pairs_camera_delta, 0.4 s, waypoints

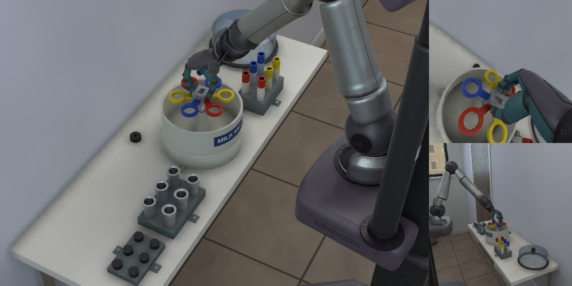R -35 -135 1814, 1 70 71, -88 -34 34, 30, tips 16 23 124, 24 67 125, 7 68 125, -10 43 56, -22 42 51. Base. Camera 1365, 0 -71 -71

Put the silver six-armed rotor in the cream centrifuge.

position x=+0 y=+13 z=+13 grip=-15 thumb thumb_x=+2 thumb_y=+21 thumb_z=-6 index index_x=-2 index_y=-12 index_z=-3 middle middle_x=-1 middle_y=-10 middle_z=-3 ring ring_x=+0 ring_y=+0 ring_z=+0 little little_x=+1 little_y=-1 little_z=+1 | base forward=+0 left=+0 turn_left=+0.0
